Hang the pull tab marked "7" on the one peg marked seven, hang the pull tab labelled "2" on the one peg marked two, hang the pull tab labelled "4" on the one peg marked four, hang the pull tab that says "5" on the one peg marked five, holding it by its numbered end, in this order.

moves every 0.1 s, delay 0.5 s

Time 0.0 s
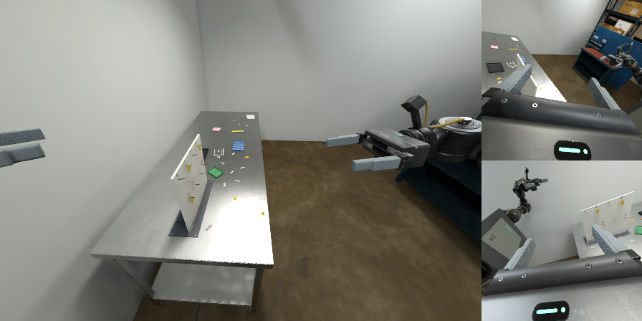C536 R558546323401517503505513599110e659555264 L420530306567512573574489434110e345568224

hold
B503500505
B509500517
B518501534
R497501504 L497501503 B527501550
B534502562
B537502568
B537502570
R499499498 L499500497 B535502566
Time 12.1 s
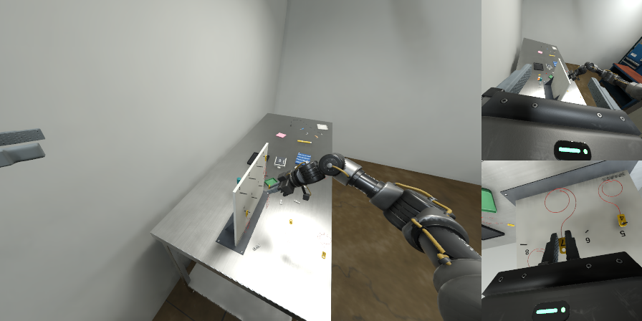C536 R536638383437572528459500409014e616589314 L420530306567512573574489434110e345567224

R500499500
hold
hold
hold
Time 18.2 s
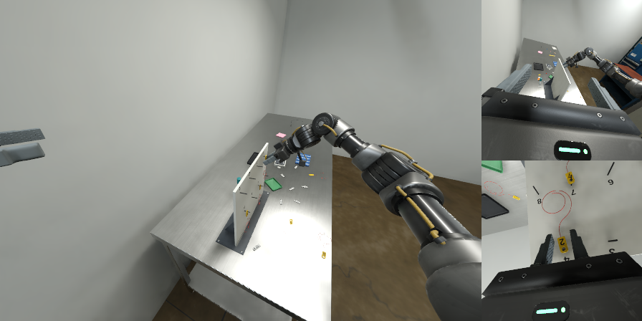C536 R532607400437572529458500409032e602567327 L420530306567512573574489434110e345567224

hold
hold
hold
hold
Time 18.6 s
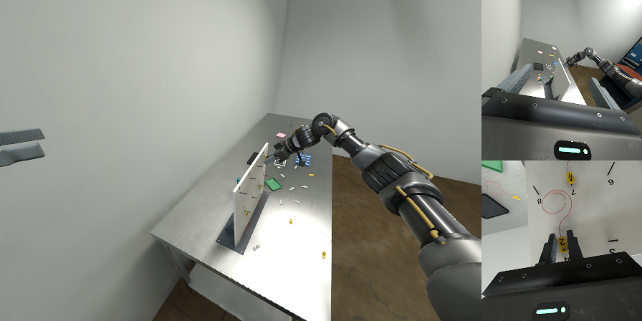C536 R532607400437572529458500409014e602567327 L420530306567512573574489434110e345567224

hold
R502499498
R505498497
R511497494
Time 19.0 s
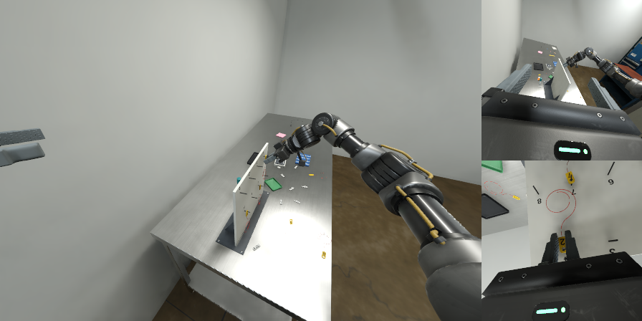C536 R532607400437572529458500409014e602567327 L420530306567512573574489434110e345567224

R516496492500500501500
R519496487
R517496480
R508497469e528507483
R496497460e526509483
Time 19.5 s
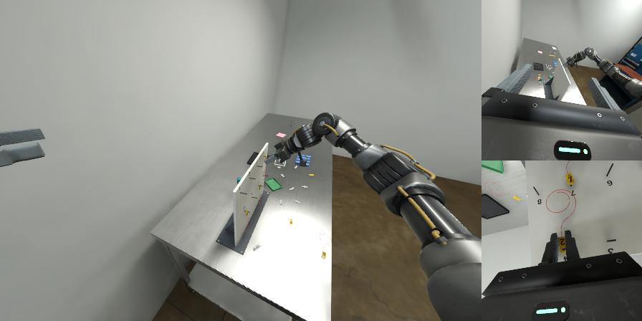C536 R534607399437572529458500409014e604567326 L420530306567512573574489434110e345567224

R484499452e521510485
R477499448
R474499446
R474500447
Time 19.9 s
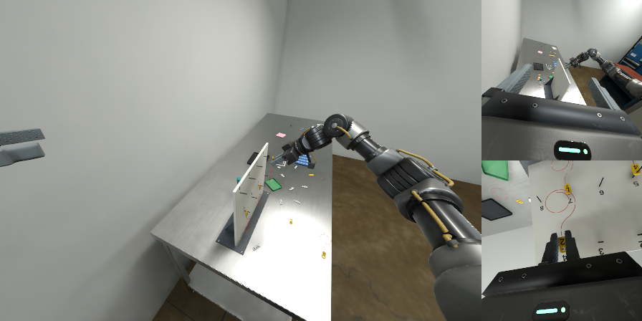C536 R539605392437572529458500409014e614569321 L420530306567512573574489434110e345567224

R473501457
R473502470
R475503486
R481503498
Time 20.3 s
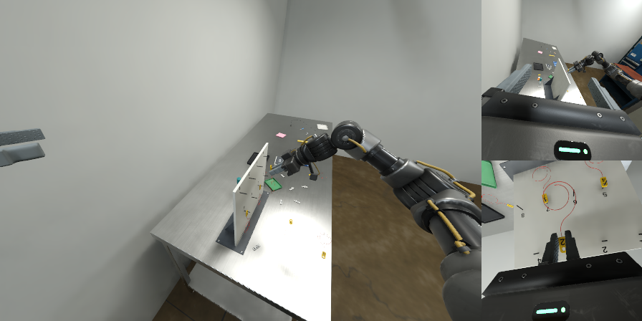C536 R532605372437572529458500409014e621573316 L420530306567512573574489434110e345567224

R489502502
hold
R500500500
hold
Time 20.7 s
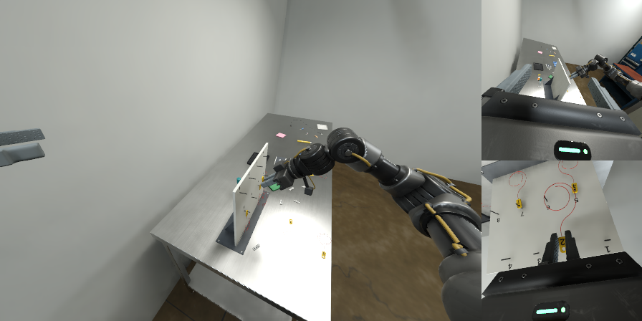C536 R522605359437572529458500409014e618576317 L420530306567512573574489434110e345567224

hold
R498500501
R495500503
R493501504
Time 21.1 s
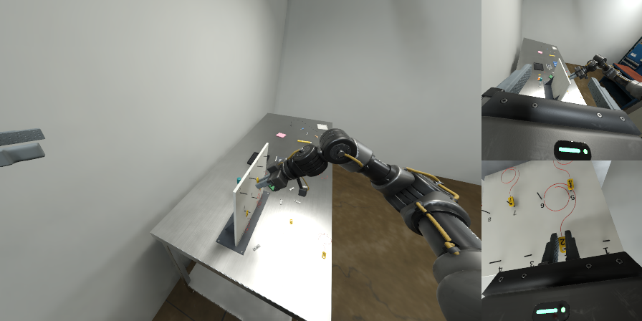C536 R520606359437572529458500409014e616576318 L420530306567512573574489434110e345567224

R491501504501500499500
R492501504
R493501503
R496501502
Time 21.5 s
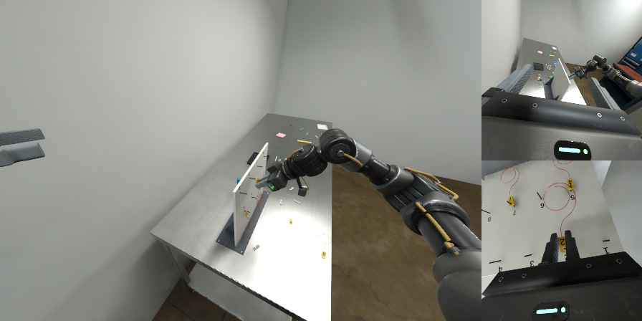C536 R519606360437572529458500409014e615576319 L420530306567512573574489434110e345567224

hold
hold
hold
R499500500
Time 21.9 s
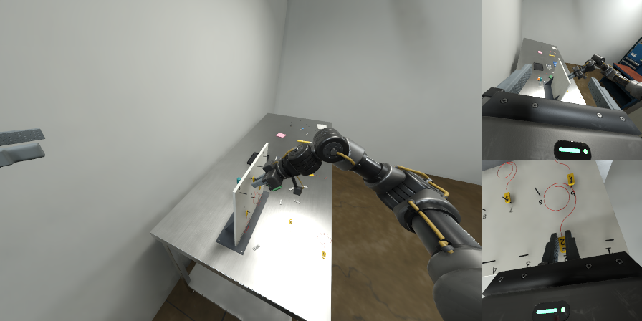C536 R516606362437572529458501409014e612576321 L420530306567512573574489434110e345567224

R497501501
R496502502
R496502502500500500518
hold
hold
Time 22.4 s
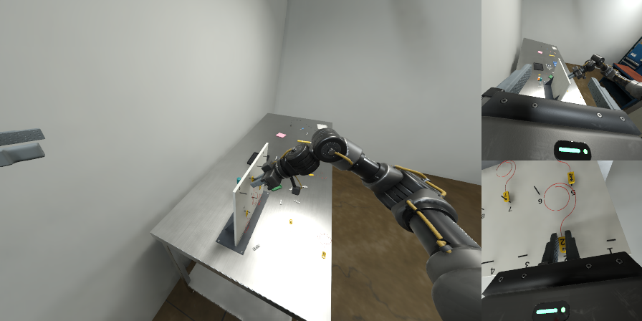C536 R515606362437572529458501409014e611577321 L420530306567512573574489434110e345567224

hold
hold
hold
hold
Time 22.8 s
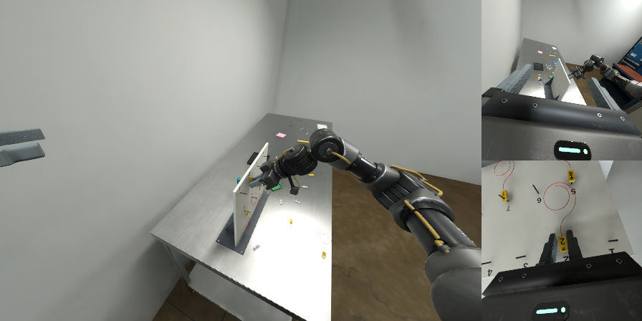C536 R514607362437572529458501409032e610577321 L420530306567512573574489434110e345567224

hold
R507498497
R513497494
R520499490
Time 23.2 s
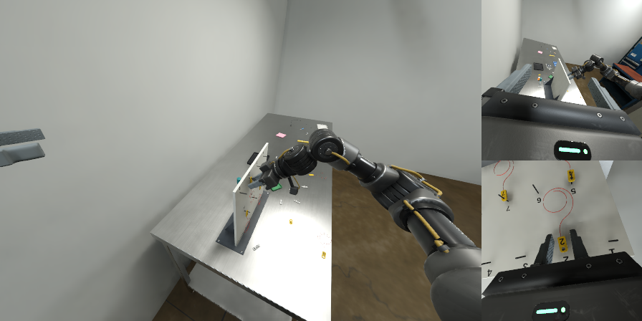C536 R514607362437572529458501409032e610577321 L420530306567512573574489434110e345567224

R521503487
R517513486
R510525486
R503539486499500501500
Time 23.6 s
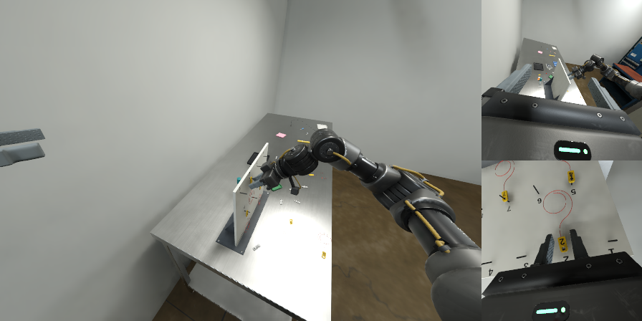C536 R516607361437572529458501409032e612577320 L420530306567512573574489434110e345567224

R497547486
R495550486
R494550486
R493546488
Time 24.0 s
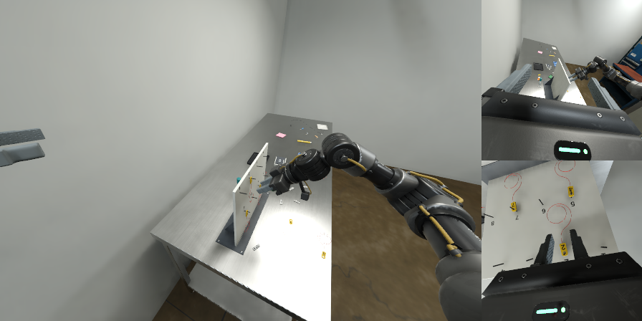C536 R522611357437572530458501409032e619580315 L420530306567512573574489434110e345567224

R491539492
R489527496
R489517499
R494508501
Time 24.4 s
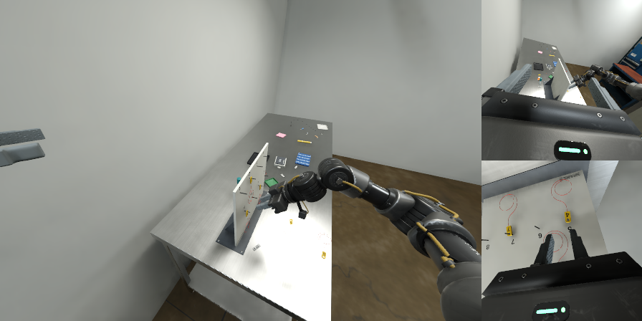C536 R521630351437572529458500409032e621592309 L420530306567512573574489434110e345567224

hold
hold
hold
hold
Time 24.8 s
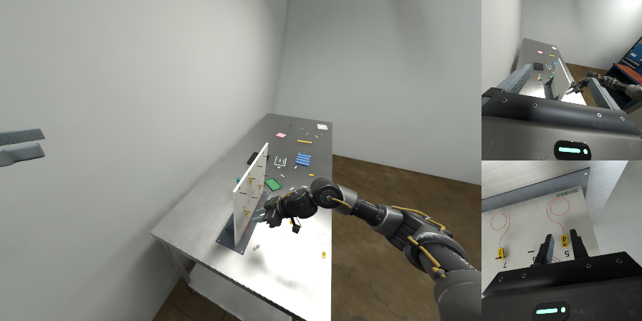C536 R517642349437572529458500409032e618600306 L420530306567512573574489434110e345567224

R497500502
R494501503
R491502504
R490503505
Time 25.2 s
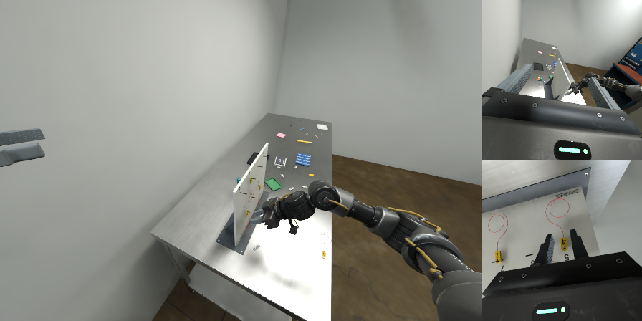C536 R517643349437572529458500409032e617601306 L420530306567512573574489434110e345567224

R489503506
R490503506
R491502505
R493501504
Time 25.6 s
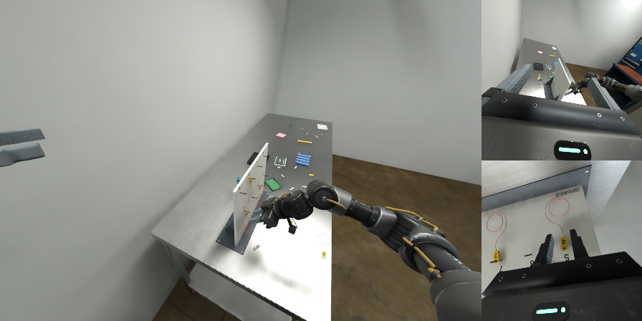C536 R515643350437572529458500409032e616601307 L420530306567512573574489434110e345567224

hold
R499500501
Re500496502
R500500500500500500468
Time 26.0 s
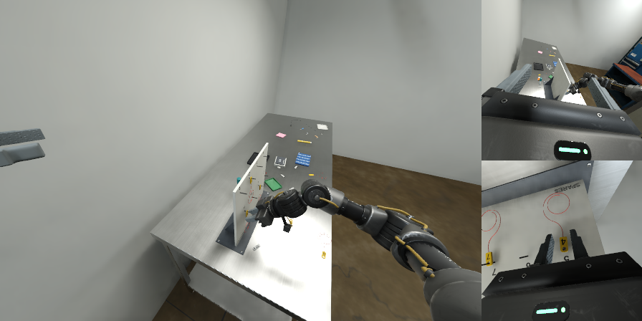C536 R511644352437572529458500409032e611603309 L420530306567512573574489434110e345567224

hold
hold
hold
hold
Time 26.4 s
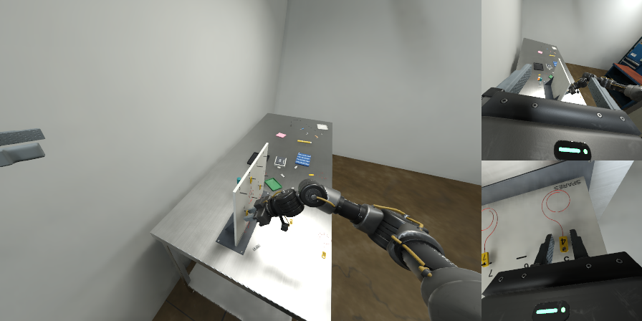C536 R510645353437572529458500409032e610602309 L420530306567512573574489434110e345567224

hold
hold
hold
hold
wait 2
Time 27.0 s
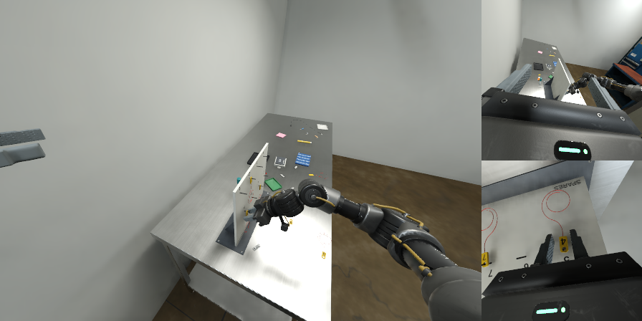C536 R510645353437572529458500409028e611602310 L420530306567512573574489434110e345568224

hold
R502499499
R504498497
R508497495500500499500
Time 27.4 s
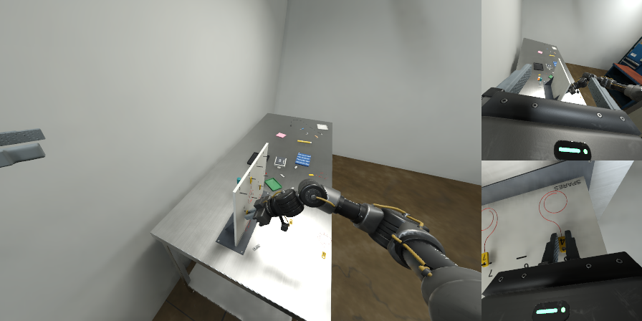C536 R510645353437572529458500409014e611602310 L420530306567512573574489434110e345568224

R512497494
R517496493
R521494493
R523489499
R524484508
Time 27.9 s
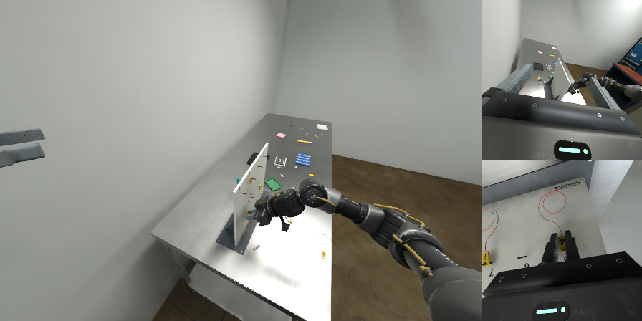C536 R511644352437572529458500409014e612601309 L420530306567512573574489434110e345568224

R523477521
R521472532
R520469539
R519469540
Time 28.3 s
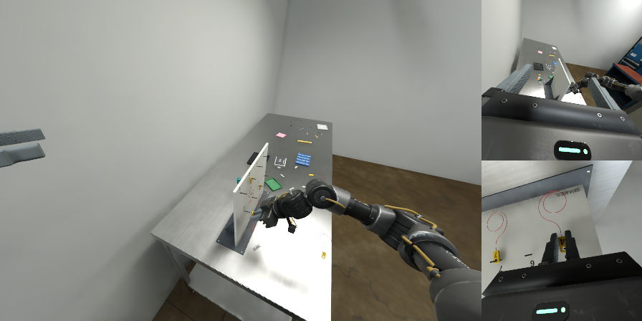C536 R516643350438572529458500409014e617600307 L420530306567512573574489434110e345568224

R518468540
R519467541
R519468540
R519468540
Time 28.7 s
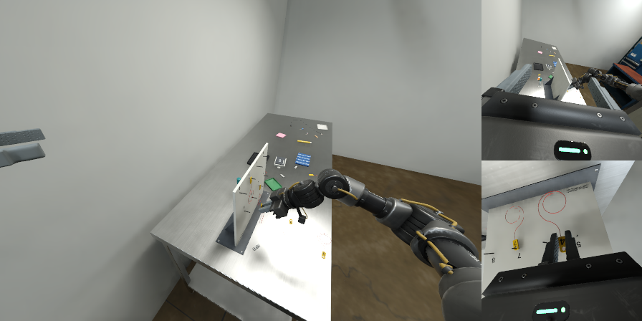C536 R526633359437572529458500409014e622590309 L420530306567512573574489434110e345568224

R518469540
R515470539
R508477534
R500483528
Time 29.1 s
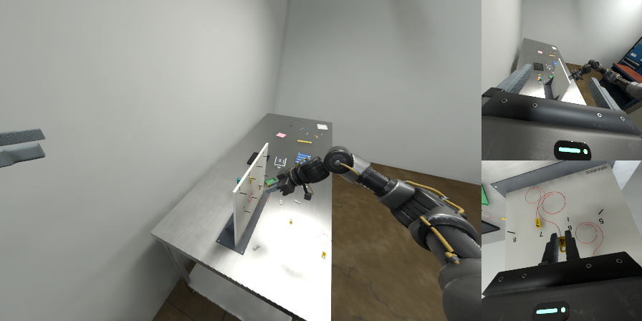C536 R534620375437572528459500409014e620581314 L420530306567512573574489434110e345568224

R493492520
R490497513
R492501506
hold
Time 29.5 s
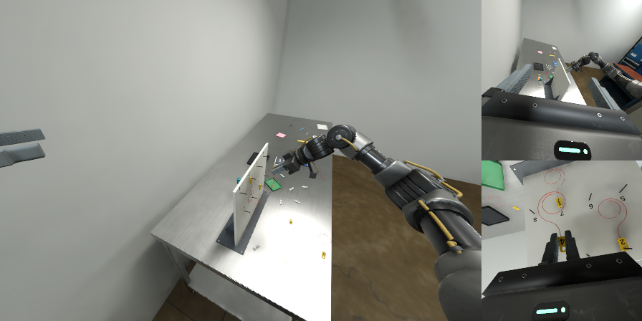C536 R540608390437572528459500409014e613571321 L420530306567512573574489434110e345568224

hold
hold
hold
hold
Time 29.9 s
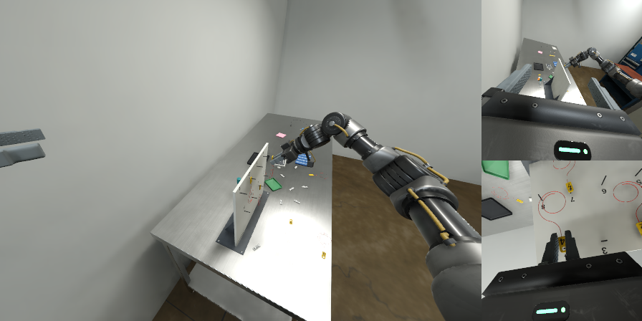C536 R538605398437573528459500409014e607567325 L420530306567512573574489434110e345568224

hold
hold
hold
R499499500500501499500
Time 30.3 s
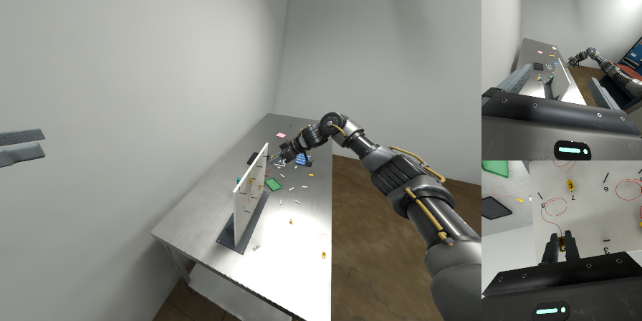C536 R537606398437572529458500409014e607567325 L420530306567512573574489434110e345568224

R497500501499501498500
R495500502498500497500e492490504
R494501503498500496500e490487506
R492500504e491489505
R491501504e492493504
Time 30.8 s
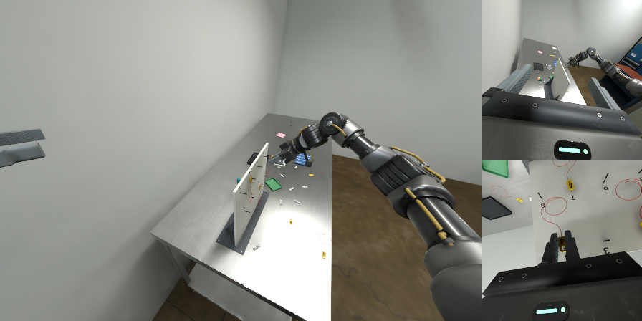C536 R537606398437573529458500409014e607567325 L420530306567512573574489434110e345568224

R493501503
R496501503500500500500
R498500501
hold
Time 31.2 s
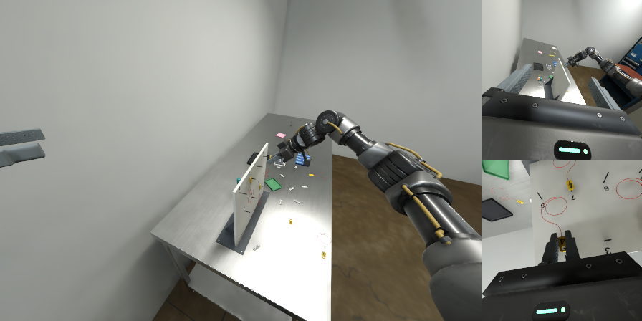C536 R535606399441576527458500409014e604563327 L420530306567512573574489434110e345567224

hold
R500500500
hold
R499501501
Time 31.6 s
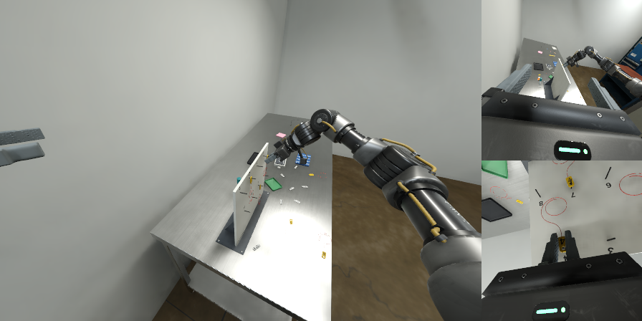C536 R533606400441576527458500409014e601562328 L420529306567512573574489434110e345567224

R497501501
R496502501
R495502502
R496502502500500500518
hold
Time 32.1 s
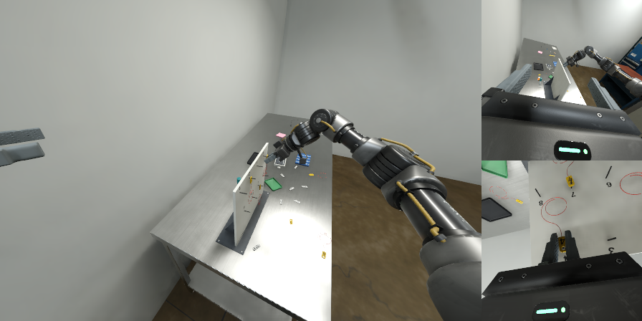C536 R532606400441576527458500409014e601562328 L420529306567512573574489434110e345567224

hold
hold
hold
hold
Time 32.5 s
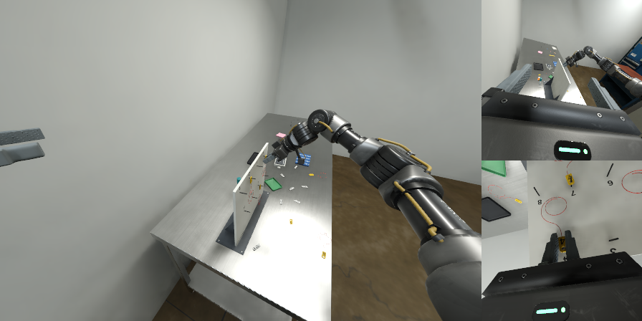C536 R531607401441576527458500409014e600562329 L420529306567512573574489434110e345567224

hold
hold
hold
R506498497
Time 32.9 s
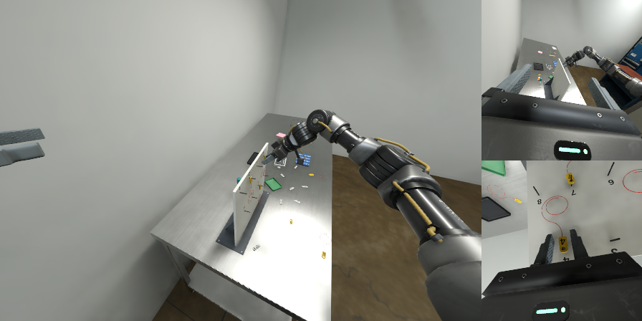C536 R530607401441576527458500409032e599562329 L420529306567512573574489434110e345567224

R513497494
R523495490
R529494486
R533492485
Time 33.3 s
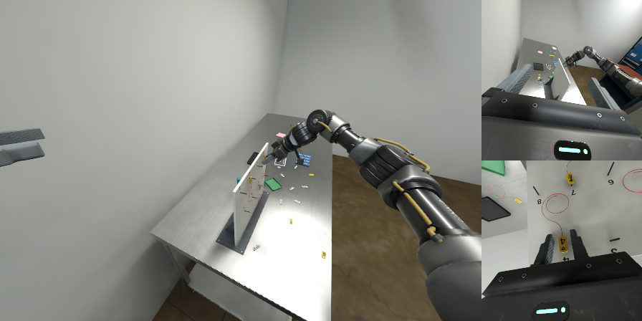C536 R530607401441576527458500409032e599562329 L420529306567512573574489434110e345567224

R534492484e532493484
R530494486e528491486
R524495488
R513497493
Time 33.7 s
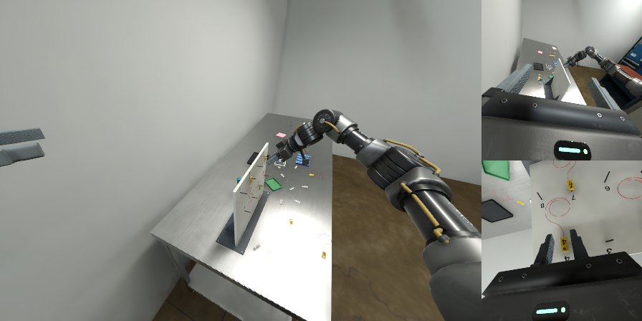C536 R538605397441576528458500409032e607563325 L420529306567512573574489434110e345567224

hold
hold
R499500501
hold
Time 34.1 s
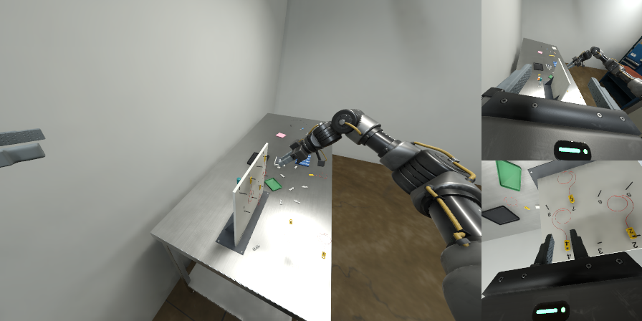C536 R550603392441576528458500409032e618561320 L420530306567512573574489434110e345568224

B496500495
B486500482
R502499498 B471501463
R504497495 L503498495 B459502446
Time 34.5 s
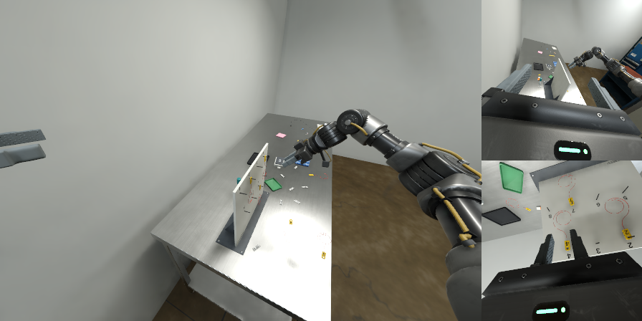C536 R551603391441576527458500409032e619561319 L420530306567512573574489434110e345568224

R506496493 L505497493 B450503435
B448503434
R501499498 L501499498 B451503440
B462502452
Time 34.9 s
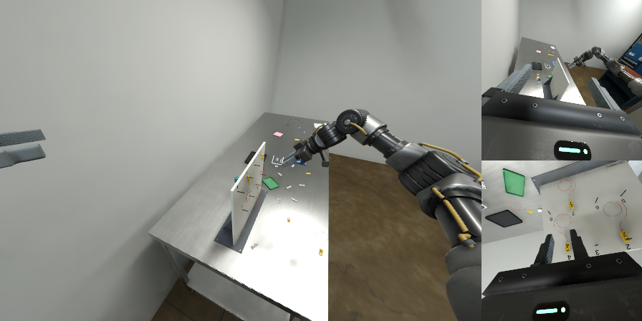C537 R551604391441576527458499409032e620561317 L420531306567512573574489434110e346568222

R494502504 B475501469
hold
R496503505 L497502505
hold
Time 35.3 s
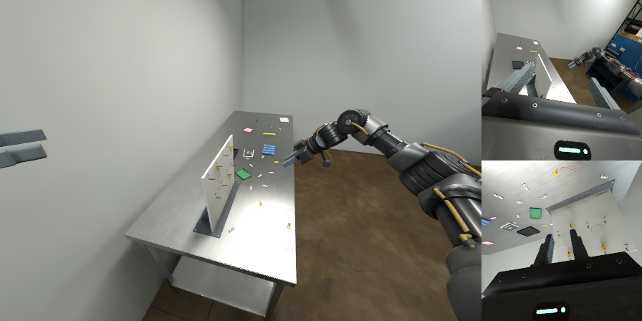C536 R551603392441576528458500409032e618561320 L420529306567512573574490434110e343568225

R499501502
hold
hold
hold
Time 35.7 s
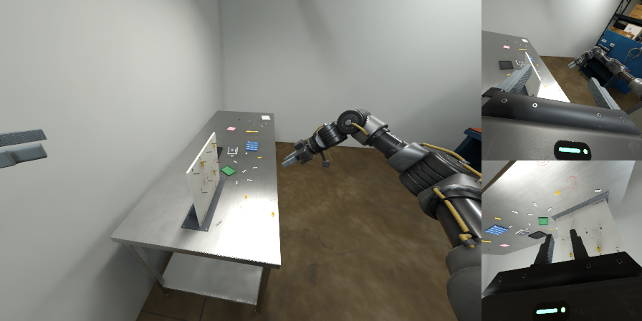C536 R551603391441576528458500409032e619561319 L421530306567512573574489434110e345568225

hold
L499501502
hold
hold
